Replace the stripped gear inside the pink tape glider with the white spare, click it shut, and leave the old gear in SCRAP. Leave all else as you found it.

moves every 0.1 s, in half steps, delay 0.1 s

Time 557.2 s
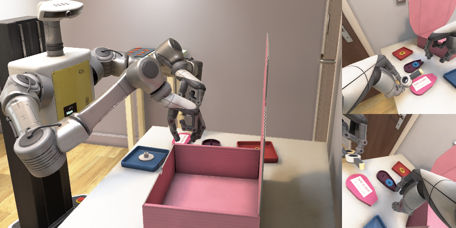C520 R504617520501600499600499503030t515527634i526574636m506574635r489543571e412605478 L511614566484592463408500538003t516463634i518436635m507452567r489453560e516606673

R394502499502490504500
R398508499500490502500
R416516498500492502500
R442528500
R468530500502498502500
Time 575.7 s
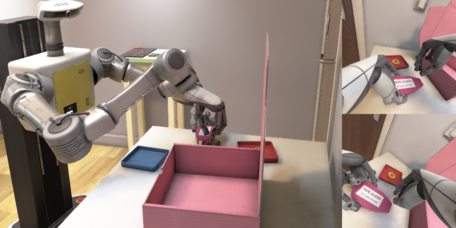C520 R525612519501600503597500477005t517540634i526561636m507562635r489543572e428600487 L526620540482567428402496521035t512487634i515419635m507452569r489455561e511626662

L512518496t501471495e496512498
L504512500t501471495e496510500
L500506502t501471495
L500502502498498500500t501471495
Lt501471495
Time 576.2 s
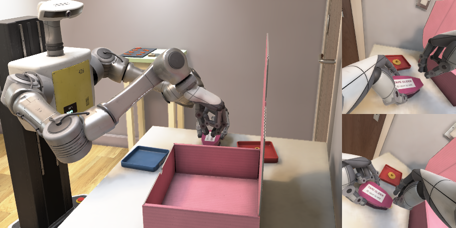C520 R525612519501600503597500477005t517540634i526561636m507562635r489543572e428600487 L529623538483567428402496520036t512487634i515419635m507452568r489453560e510628661

Lt501471494
Lt501471494
L496500500498502498500t501471495
L496504500498504498500t501471495i505529492
L496508502t501471495
L498510502t500471494
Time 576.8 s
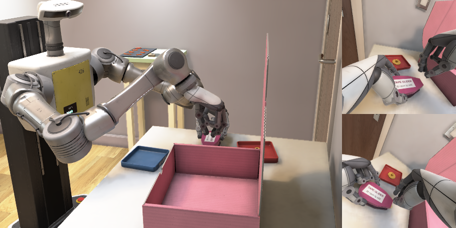C520 R525612519501600503597500477005t517540634i526561636m507562635r489543572e428600487 L528624538483566427402497521035t512487634i516419635m507452568r489453560e510629661

L498510502t500471494
L498508500t501471495
L498506500t501471495
L500504502t501471495
Lt501471495
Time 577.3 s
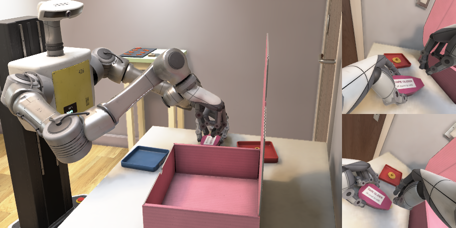C520 R525612519501600503597500477005t517540634i526561636m507562635r489543572e428600487 L528627538482566427402497521035t512487634i518419635m507452568r489453560e509631661

Lt501471495
Lt501471495
Lt502471495
L498498502500498500500t502471495i502528492
L498496502500496502500t502471495
L498496502500494504500t502471495
Lt502470495
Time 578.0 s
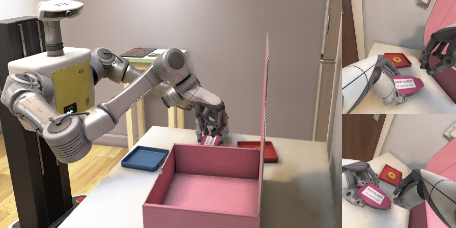C520 R525612519501600503597500477005t517540634i526561636m507562635r489543572e428600487 L528627538483566427402496520035t512487634i518419635m507452568r489453560e509631661

L498500502t502470495
L498502502t502470495
L498504500t502470495
Lt502470495
Lt502470495
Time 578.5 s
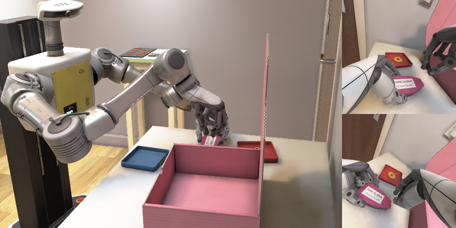C520 R525612519501600503597500477005t517540634i526561636m507562635r489543572e428600487 L528627539483566426402495518035t512487634i518419635m507452568r489453560e508632661

L498500502t502471495
Lt503470495
R500502506 Lt503470495
R502508522 Lt503470495
R506520540500498500500 Lt503470495
R510532554 Lt503470495
R510540554 Lt503470495
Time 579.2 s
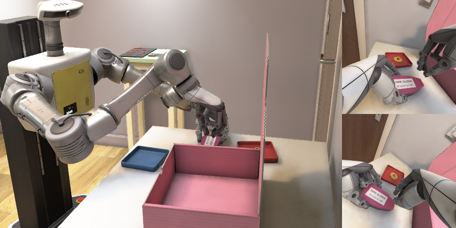C520 R526614524501600503597500477005t517540634i526561636m507562635r489543572e430602488 L528627539483566427402495518035t512487634i518419635m507452568r489453560e508632661

R506536538 Lt503470495
R502528520 L498500500t503470495
R500522506 Lt503470495
R498516502 Lt503470495
R498512500 Lt504470495
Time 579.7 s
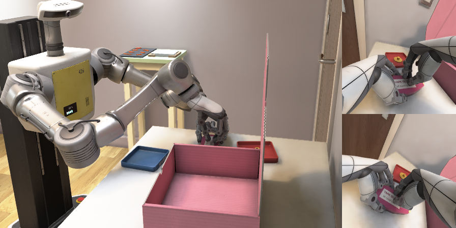C520 R527623532501600503597500478005t517540634i526561636m507562635r489543572e433607491 L528627539483566427402495518035t512487634i518419635m507452568r489453560e508632661

R498518500e496506498 Lt504470495
R498524500i499501499 Lt504471495
R498526500t500499500m499500500 Lt504471494
Lt504471495
R500526500 Lt504471495
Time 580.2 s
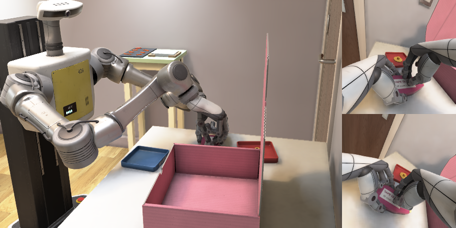C520 R527624532502600503598499478005t517540634i525561635m507562635r489543572e432607491 L528628539483566427402495518035t513486634i517419635m507452568r489453560e508632661

Rt500503500i500499500m500499500r500500499
R500526500500500502500t501513496i499495498m500494498r500500497
R498518500t501514495m500495497
R500498500t499503498i500504500m500504500r500500499
R498472492500500498500t497487501i501516502m500517502r500500502
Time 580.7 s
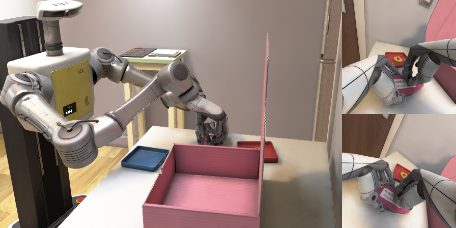C520 R527624532500600503598501478000t517543633i524558633m506557633r489544569e432607491 L528628539483566427402495518035t513486634i517418635m507452568r489453560e508632661

R486440470504500498500t496477502i501520502m500521503
R472428444508500498500
R462442420510500496500
R460462414510500496500
R466474426508500498500 L500496500
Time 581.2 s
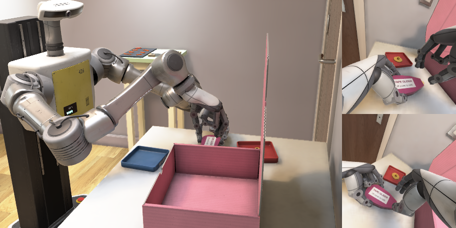C520 R523613521502600508598500478038t514524634i525578635m506578636r489544571e426602485 L528628539483566427402495518035t513486634i517419635m507452568r489453560e508632661

R476482448506500500500 L500492502
R486488470504500500500 L500490504
R492494486 L500492504
hold
hold
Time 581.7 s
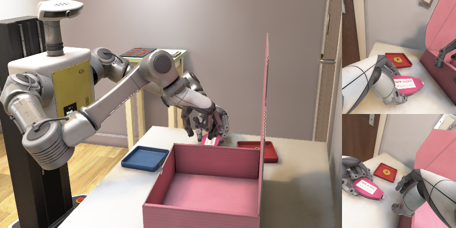C520 R517609508503599514598500478039t514523634i525579635m506579636r489544571e417601480 L528627539483566427402495518035t513486634i517419635m507452568r489453560e509631661

R498498502
hold
hold
L498478502
L504460502
L528452500500498500500e514464492
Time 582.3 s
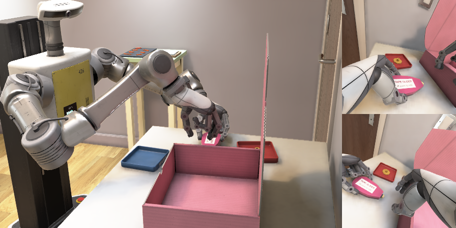C520 R517609508503599513598500478039t514523634i525579635m506579636r489544571e417601480 L529624539483566427402495518035t513486634i517419635m507452568r489453560e509631660

L556456498500496500500e516458492
L582470496498496500500e512464490
L596488495498494500500e508472488
L600496495498494500500
L600498493498494500500
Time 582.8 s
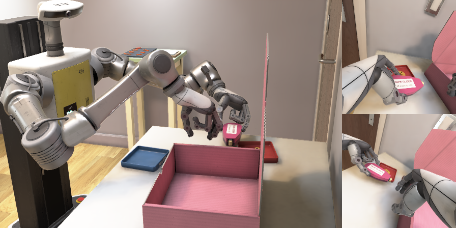C520 R517608508503599513598500478039t514523634i525579635m506579636r489544571e417601480 L547617537485566426401495515035t513486634i517419635m507452568r489453560e512621658

L600498493498494500500
L602498495498492500500
L602498495498492500500
L600500493498492498500t506471495
L600502493498492498500e496456442
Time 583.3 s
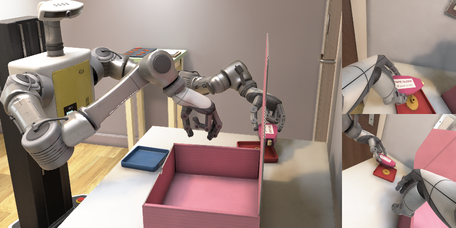C520 R517608508503599513598500478039t514523634i525579635m506579636r489544571e417601480 L575617535488564425401493510035t513486634i517419635m507452568r489453560e513614650

L594508494498492498500t507471495i502528493
L566528498t507471495
L532550500t507471495
L512550502t507471495
L502534504t507471495
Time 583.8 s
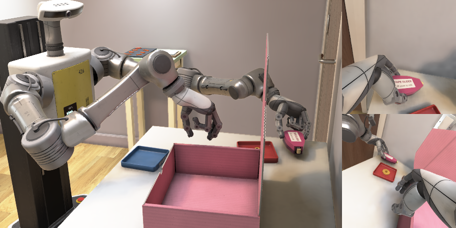C520 R517609508503599513598500478039t514523634i525579635m506579636r489544571e417601480 L592624533491564424400494507035t513486634i516418635m507452568r489453560e511608638

L496514502t507471495
Lt507471495
Lt506471495
Lt506471495
Lt506471495
Lt506471495
hold
L496500502
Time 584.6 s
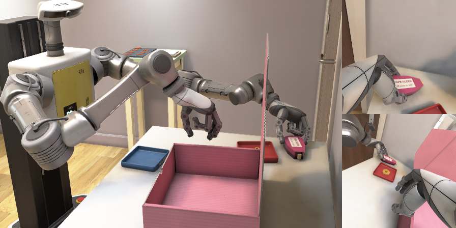C520 R517608508503599513598500478039t514523634i525579635m506579636r489544571e417601480 L592627533492564423400495506035t513486634i516418635m507452568r489453560e510610638

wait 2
Rt500498500i500502500m500502500 Lt505478497i502522495
Rt499495500i500505500m500505500 Lt502492500i501508499
Rt499491500i500508500m500508500 Lt500501500i500499500
Rt498490500i500510500m500510500
Rt498489500i500511500m500511500 Li500499500
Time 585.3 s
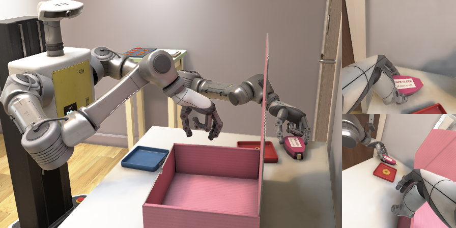C520 R517609508503599513598500478049t513519634i525584635m506584636r489544571e417601480 L592628533492564423400495506037t512488634i517417635m507452568r489453560e510610638

Rt498489500i500511500m500511500 Lt500501500
Rt499491500i500508500m500508500 Lt500502500i500498500
Rt499495500 Lt499506500i500491500m500501504r500501503
Lt499507500i500487500m500501506r500501506
Lt499509500i500488500m500500506r500501506
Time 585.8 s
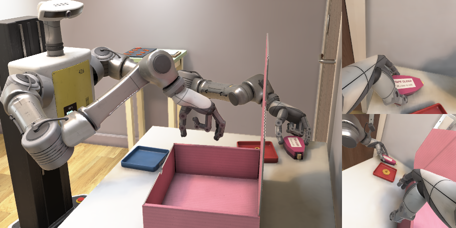C520 R517609508503599513598500478078t511504634i525598636m506598636r489544571e417601480 L592628533492564424400494506042t512491634i516413635m507452568r489454561e510610638

Lt499507500i500491500m500500507r500501506
Lm500500506r500502505
Lt500501500m500501505
Lt500499500r500501502
hold
